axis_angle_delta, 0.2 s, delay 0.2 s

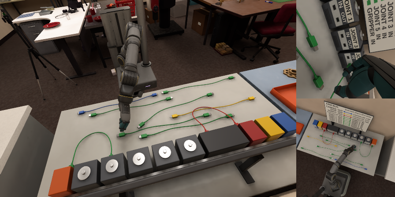R 595 -97 85, 0 -50 -87, 100 -2 1, 15, tips 13 20 105, 13 59 105, 5 36 62. Base. Camera 963 -11 611, -68 10 -72, 23 97 -9

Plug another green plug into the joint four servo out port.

position: 0.0 -0.3 -4.1; rotation: -0.07 -0.02 -1.00 0.5; gripper: 1.5; thumb: 0.0 0.0 0.0; index: 0.0 0.0 0.0; middle: 0.0 0.0 0.0
base: 0.0 0.0 0.0
